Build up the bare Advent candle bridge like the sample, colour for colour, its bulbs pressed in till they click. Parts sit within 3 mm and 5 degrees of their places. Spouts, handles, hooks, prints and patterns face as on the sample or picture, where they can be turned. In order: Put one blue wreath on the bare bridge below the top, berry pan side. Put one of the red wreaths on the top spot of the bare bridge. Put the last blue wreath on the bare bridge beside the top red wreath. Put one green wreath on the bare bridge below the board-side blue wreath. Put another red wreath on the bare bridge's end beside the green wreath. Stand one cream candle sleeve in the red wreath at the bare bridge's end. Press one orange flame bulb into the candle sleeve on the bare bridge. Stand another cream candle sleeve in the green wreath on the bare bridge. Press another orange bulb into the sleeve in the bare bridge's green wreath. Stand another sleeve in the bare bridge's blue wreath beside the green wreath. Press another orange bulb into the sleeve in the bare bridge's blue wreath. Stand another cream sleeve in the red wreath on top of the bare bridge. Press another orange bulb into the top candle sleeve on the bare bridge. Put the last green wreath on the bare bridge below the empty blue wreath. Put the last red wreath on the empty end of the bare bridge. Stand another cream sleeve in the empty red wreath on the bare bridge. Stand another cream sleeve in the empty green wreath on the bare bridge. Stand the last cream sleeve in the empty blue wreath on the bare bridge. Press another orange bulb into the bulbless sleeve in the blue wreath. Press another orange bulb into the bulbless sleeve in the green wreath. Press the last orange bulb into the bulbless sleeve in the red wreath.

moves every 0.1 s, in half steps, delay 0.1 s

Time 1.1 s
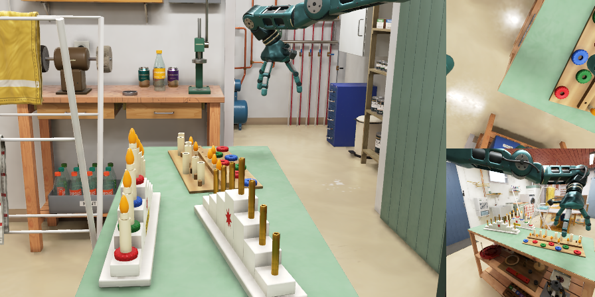C514 R539556684500600500400500496148t500416653i573542653m427542653e568488637

hold
B505500496
B518500485
B534499471
R491504503 B546498461
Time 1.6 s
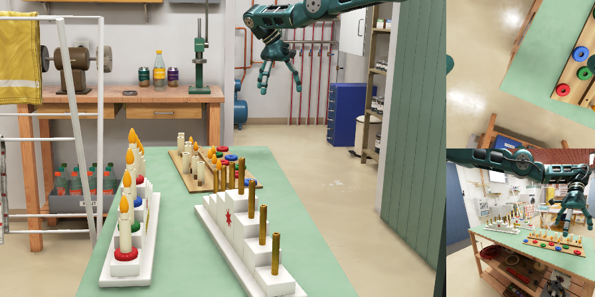C514 R539555686499600500400499499148t500416653i573542653m427542653e566488638

B549498460
B543499466
B530499476
B514500488
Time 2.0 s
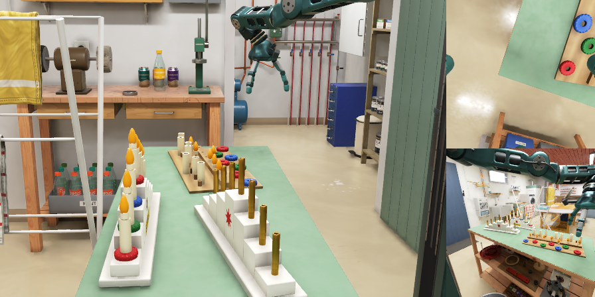C514 R529557698501600500400501510148t500416653i573542653m427542653e554487647

R516492494
hold
hold
hold
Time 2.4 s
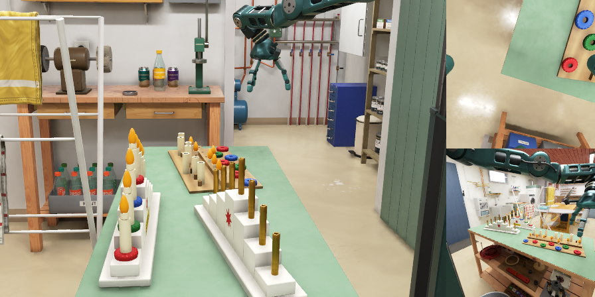C514 R531556699500600500401500511148t500416653i573542653m427542653e552489649

hold
R496502502
hold
hold
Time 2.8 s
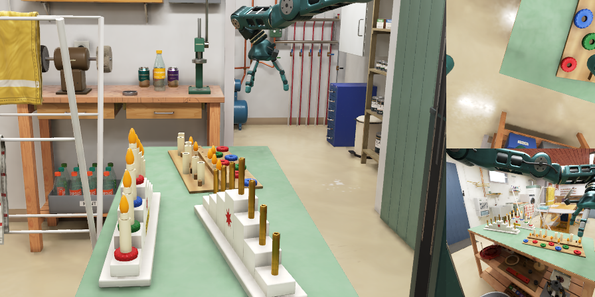C514 R530556699500600500401500511148t500416653i573542653m427542653e552489649

hold
hold
R490508506506506502500t500505500i495497500m505497500
R484516514514512506500t500511500i491495500m509495500
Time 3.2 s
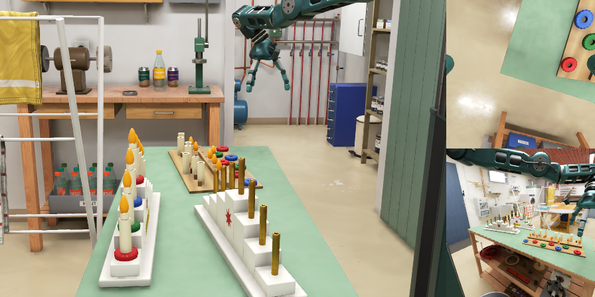C514 R530556699500600501401500511148t500416653i572542653m428542653e552489649

R480520518520518510500t500511500i490494500m510494500
R478522519522522513500t500509500i491495500m509495500
R475522521522524513500t500506500i491495500m509495500
R475522521522526513500t500505500i491495500m509495500
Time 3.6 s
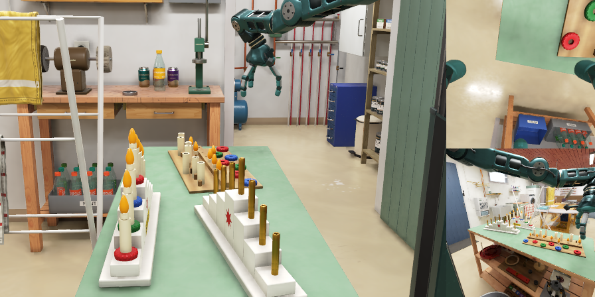C514 R525560704493599515404490524123t500430653i560535653m440535653e552493647

R475520521522526515500t500505500i491495500m509495500
R478520519522526515500t500507500i491495500m509495500
R480516518522528515500t500508500i491495500m509495500
R480514516520528516500t500508500i490494500m510494500
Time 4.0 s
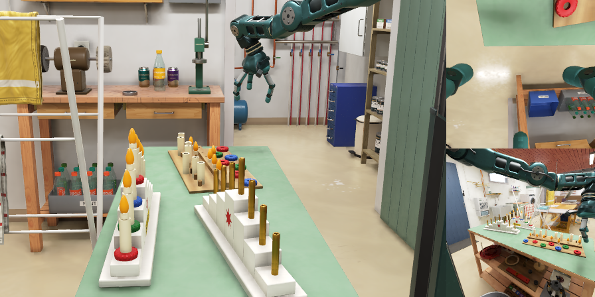C514 R520565708489594532412476540101t500437653i549528653m451528653e552496646

R482514514518528516500t500508500i490494500m510494500
R484514514518528516500t500508500i490494500m510494500
R486514512516528516500t500508500i495497500m505497500
R488512510516530516500t500509500i496498500m504498500
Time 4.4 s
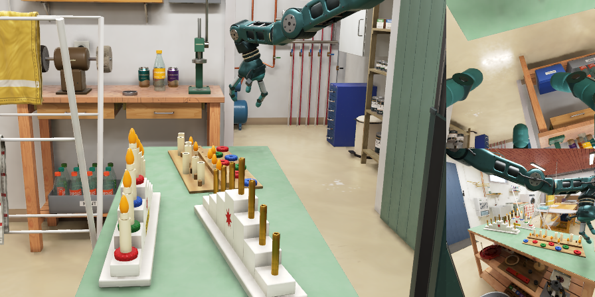C514 R516568712486586549428458554074t500449653i537521653m463521653e553503643

R490512508514530516500t500507500i499499500m501499500
R490510506514530516500t500506499i490494498m510494498
R492510504512530516500t500502500i499499500m501499500
R492512502512530516500t500503499i498499499m502499499
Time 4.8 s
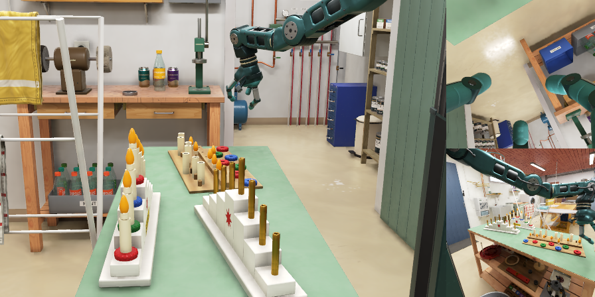C514 R514570714489579560447444564060t500457652i531518652m469518652e554508640

R494512502510532516500t500503500i504502500m496502500
R494512498510532518500
R496512498508532518500
R498512494506532516500
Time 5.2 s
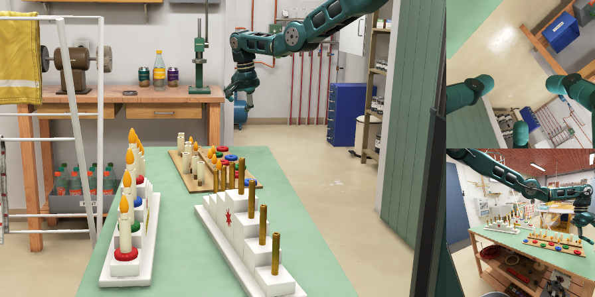C514 R513572714494574566468435569063t500459652i534520652m466520652e554511639

R500510494506532516500
R500514492506530518500
R500514490504530518500
R500514488502532518500
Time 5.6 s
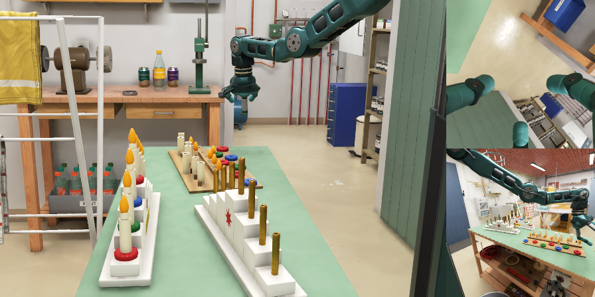C514 R513575713500571570493430571064t500460652i535520652m465520652e555515636

R500514486502532518500
R500516482502532518500
R500516482500532516500
R500516480498532518500
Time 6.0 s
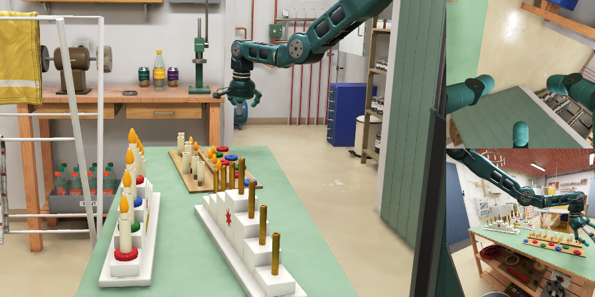C514 R514578709508571570519430569064t500460652i535520652m465520652e557519633

R500516480498532518500
R503518478498532518500
R501518476496532518500
R501518474494532518500
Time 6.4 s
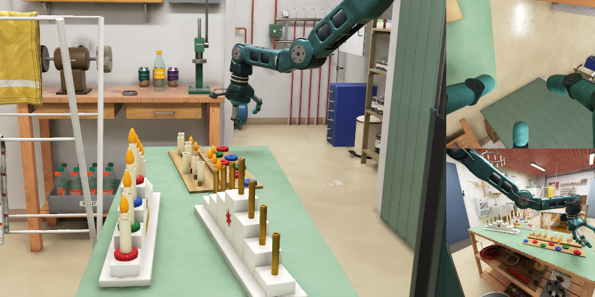C514 R514581705515574565544436563064t500460652i535520652m465520652e558523630

R499518472494532518500
R499518470494532516500
R497520470492530518500
R497520468492530518500
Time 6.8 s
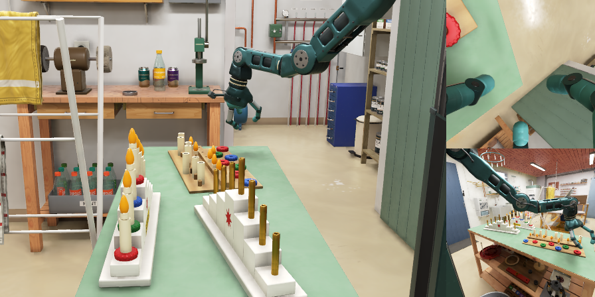C514 R514586698520580557565446553064t500460652i535520652m465520652e559526628

R497520468490530518500
R495518466490530518500
R493518466490530518500
R491518462488530516500
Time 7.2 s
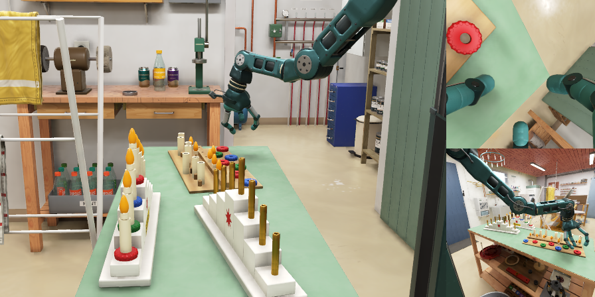C514 R513590691521586546582459540064t500460652i535520652m465520652e561529625

R491516462486530516500
R491516462486530518500
R489516462486530518500
R487516462484528518500
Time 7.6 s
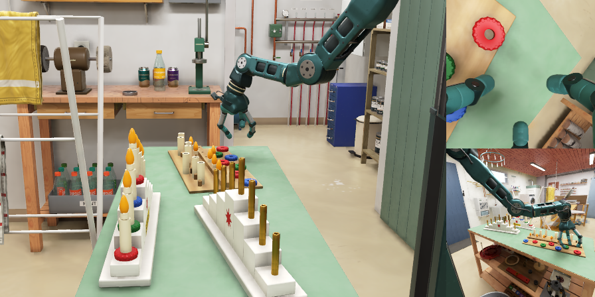C514 R511594683518593533594473523064t500460652i535520652m465520652e563532622

R485514462484528518500
R485514460484528518500
R485514458482528516500
R485512460482526516500
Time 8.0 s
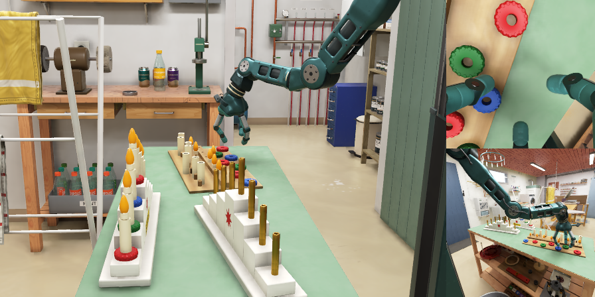C514 R508597674511598518599487505064t500460652i535520652m465520652e565535619

R483512460482526516500
R483512462482524516500
R487516472486518512500
R492518482492512508500
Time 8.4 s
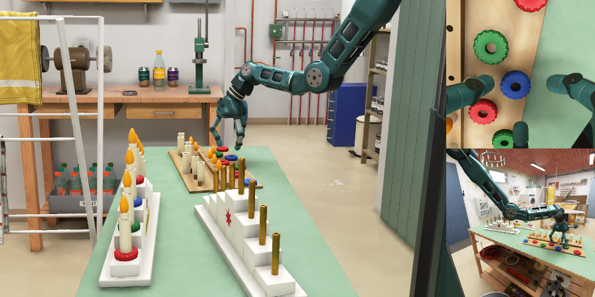C514 R504600665502600503599498488064t500460652i535520652m465520652e567538616

R496512492496506504500
hold
R500500500
hold
Rt500503500i498499500m502499500
R502496502i497498500m503498500
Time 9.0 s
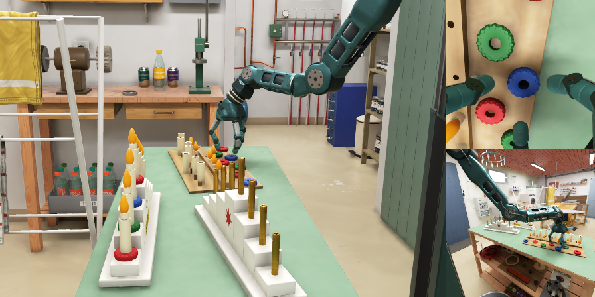C514 R503602663500600500599500484064t500460652i535520652m465520652e568538615

R502496504t500510498i488493497m512493497
R502514504t500501500i499499500m501499500
R502532504500502500500i502501501m498501501
R502526502
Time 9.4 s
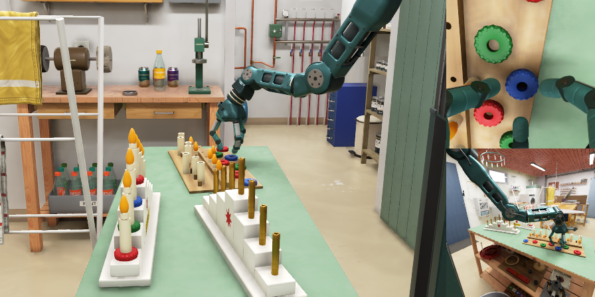C514 R503604664500600500599500484051t500465652i529517651m471517651e568538616

R500510502
hold
hold
R500510498t500502500i498499500m502499500
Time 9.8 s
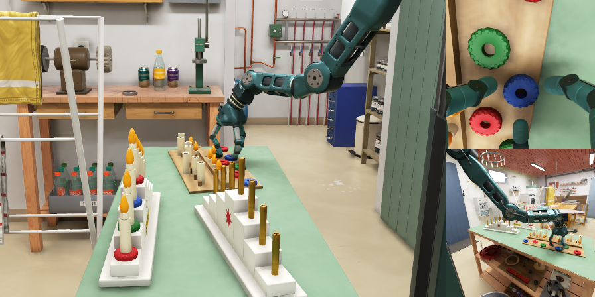C514 R503606664500600500599500483057t500463652i532518652m468518652e568538616

R500520498i496498499m504498499
R500522500t500510497i487492496m513492496
R500518502t500501500i499500500m501500500
Rt500508498i491495497m509495497
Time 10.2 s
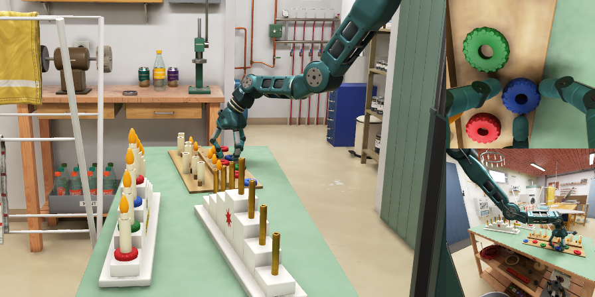C514 R503610664500600500599500483041t500469651i524514650m476514650e567537616

R500504500t500498501i505503502m495503502
Rt500497502i504502502
Rt500494503i506503503m494503503
Rt500499502i501500502m499501502
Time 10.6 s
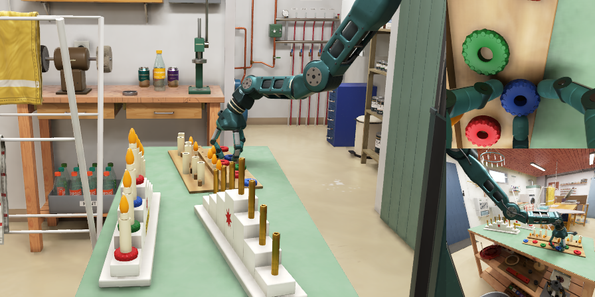C514 R503610664500600500599500483045t500469652i526515652m473515652e567537617

R502508498t500504501i497498501m503499501
Rt500506500i496498500m504498500
Rt500507499i495497500m505497500
Rt500507499i495497500
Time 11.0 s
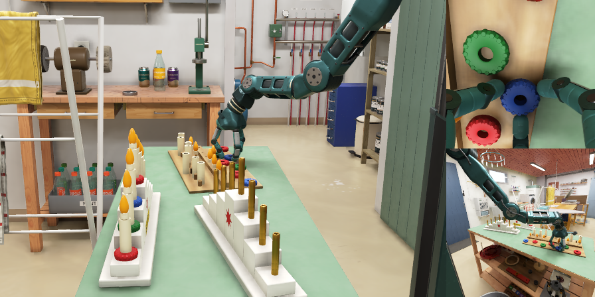C514 R503609664500600501599501483040t500472653i525514653m475514652e567537617

Rt500501500i498499500m501500500
Rt500506498i492495497m507496497
Rt500512495i485491493m515492493
R502506496t500516493i480488490m520489491
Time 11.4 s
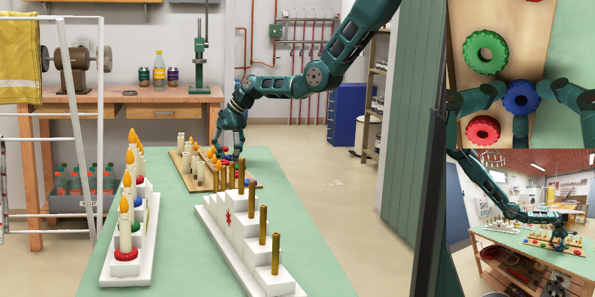C514 R503610665500600501599500483037t500474653i523513653m476514652e567537617

R502484496
R502456496
R500420498500498500500
R500402492
